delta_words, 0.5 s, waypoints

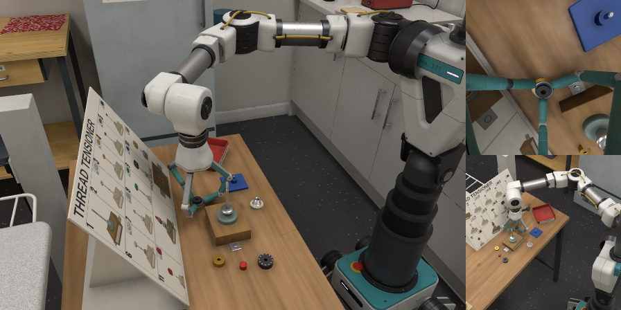R -80 656 683, 0 100 0, 74 0 -67, 28, tips 0 -20 166, 17 11 166, -18 9 166. Camera 640, 1 58 81, 100 -1 0

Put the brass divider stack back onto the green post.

R right 9 up 110 near 9 tipaway 0 close 15t500508496i490493495m512495495
